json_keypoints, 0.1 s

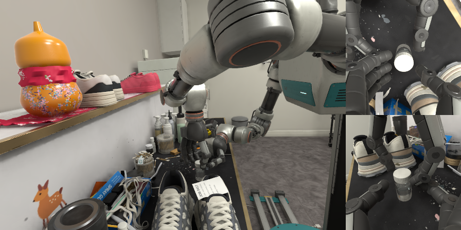R 472 159 55, 42 89 -17, 91 -42 0, 45, tips 0 -34 145, 23 102 129, 0 29 145, -23 102 129. L 489 187 72, 0 1 -100, -65 76 0, 41, tips 0 31 145, 23 -27 146, 0 -28 146, -23 -29 146. Camera 428 777 373, 21 -95 -22, -98 -20 -8
{"right": {"points": [422.2, 51.7, 74.9, 443.0, 172.5, 54.6, 501.6, 145.1, 54.7], "thumb": [0.0, -33.5, 144.9], "index": [23.0, 102.4, 129.3], "middle": [0.0, 28.8, 145.0], "ring": [-23.0, 102.3, 129.4]}, "left": {"points": [489.0, 186.5, 192.0, 469.4, 210.4, 72.1, 508.7, 163.9, 71.9], "thumb": [0.0, 30.6, 144.7], "index": [23.0, -27.4, 146.3], "middle": [0.0, -27.9, 146.5], "ring": [-23.0, -29.2, 146.4]}}

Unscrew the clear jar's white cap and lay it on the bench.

{"right": {"points": [427.5, 63.6, 61.3, 447.0, 184.9, 40.5, 508.3, 156.3, 40.7], "thumb": [0.0, -33.8, 144.6], "index": [23.0, 102.3, 129.4], "middle": [0.0, 31.6, 146.4]}, "left": {"points": [488.0, 185.1, 192.4, 467.7, 209.2, 72.5, 507.8, 161.5, 72.3], "thumb": [0.0, 30.3, 144.6], "index": [23.0, -29.4, 146.6], "middle": [0.0, -29.8, 146.6], "ring": [-23.0, -29.7, 146.5]}}
